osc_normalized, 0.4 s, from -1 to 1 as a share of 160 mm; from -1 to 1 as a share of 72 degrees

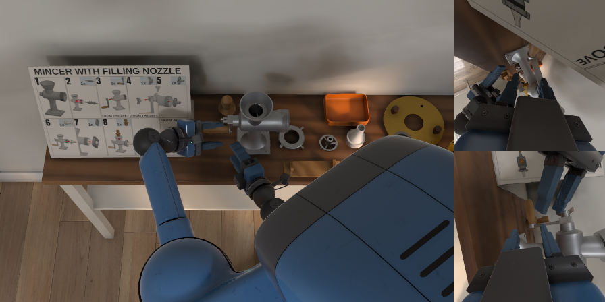R 508 35 67, 93 24 -26, 28 -6 96, 45. L 556 78 113, 18 -84 -52, 78 -20 59, 44. Base. Camera -54 197 1424, 39 -9 -92, -22 -98 1

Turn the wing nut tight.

[0.003, 0.000, -0.002, 0.000, 0.000, 0.000, 0.03, -0.055, 0.009, 0.124, 0.000, 0.000, 0.000, -0.06, 0.022, -0.005, -0.003]
